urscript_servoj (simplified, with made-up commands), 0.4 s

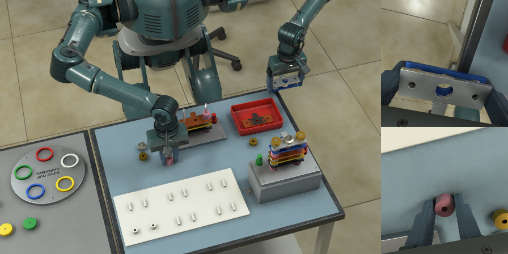R joints 101 26 -110 84 -79 76 -125, 517 -120 17, 1 0 -100, 1 -100 0, 26. L joints 120 77 -125 130 91 -81 51, 333 310 25, 0 0 -100, 1 -100 0, 93. Torso joints 270. Base. Camera 1688 -330 1454, -66 16 -74, 27 96 -3
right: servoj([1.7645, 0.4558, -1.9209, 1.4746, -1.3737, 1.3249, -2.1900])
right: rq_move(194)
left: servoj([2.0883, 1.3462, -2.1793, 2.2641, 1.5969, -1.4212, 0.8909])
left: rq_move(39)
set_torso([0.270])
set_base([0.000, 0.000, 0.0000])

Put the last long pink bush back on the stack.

right: servoj([1.7896, 0.4571, -1.9059, 1.4772, -1.3559, 1.3536, -2.1904])
right: rq_move(215)
left: servoj([2.0898, 1.3481, -2.1785, 2.2656, 1.5974, -1.4231, 0.8908])
left: rq_move(62)
set_base([0.000, 0.000, 0.0001])
